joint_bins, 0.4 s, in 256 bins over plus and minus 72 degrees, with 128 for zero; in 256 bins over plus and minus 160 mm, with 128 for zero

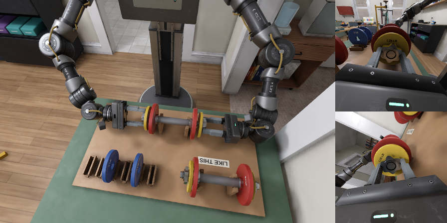R joints 57 25 -91 68 1 47 -69, 573 9 907, -1 100 0, 60 1 -80, 50. L joints 56 42 -99 52 36 78 -107, 572 261 907, 0 -100 0, -98 0 -22, 50. Torso joints 753. Camera 921 171 1500, -55 -9 -83, -15 99 -1

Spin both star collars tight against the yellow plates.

121 127 148 127 102 127 189 88 125 122 127 115 158 131 76 88 129
